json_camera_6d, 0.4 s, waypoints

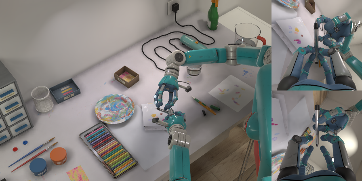R 115 61 1677, -26 91 -33, -47 -42 -78, 32, tips 0 -23 123, 23 0 123, 0 23 123, -22 0 123. L 155 100 1671, -1 -41 91, -39 -84 -38, 11, tips 0 11 123, 14 0 123, 0 -13 123, -11 0 122. Camera 1403, -6 -69 -72
{"right": {"position": [0.115, 0.061, 1.677], "rotation": [0.844, 0.047, -0.535, -0.468, -0.422, -0.776], "gripper": 0.032, "thumb": [0.000, -0.023, 0.123], "index": [0.023, 0.000, 0.123], "middle": [0.000, 0.023, 0.123], "ring": [-0.022, 0.000, 0.123]}, "left": {"position": [0.155, 0.100, 1.671], "rotation": [-0.921, 0.358, 0.152, -0.389, -0.839, -0.381], "gripper": 0.011, "thumb": [0.000, 0.011, 0.123], "index": [0.014, 0.000, 0.123], "middle": [0.000, -0.013, 0.123], "ring": [-0.011, 0.000, 0.122]}}

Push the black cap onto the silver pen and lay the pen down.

{"right": {"position": [0.134, 0.023, 1.696], "rotation": [0.962, 0.150, -0.227, -0.173, -0.303, -0.937], "gripper": 0.032, "thumb": [0.000, -0.023, 0.123], "index": [0.023, 0.000, 0.123], "middle": [0.000, 0.022, 0.123], "ring": [-0.023, 0.000, 0.123]}, "left": {"position": [0.155, 0.100, 1.671], "rotation": [-0.921, 0.358, 0.152, -0.389, -0.839, -0.381], "gripper": 0.000, "thumb": [0.000, -0.003, 0.114], "index": [-0.008, -0.001, 0.110], "middle": [0.002, 0.009, 0.109], "ring": [0.008, -0.001, 0.111]}}
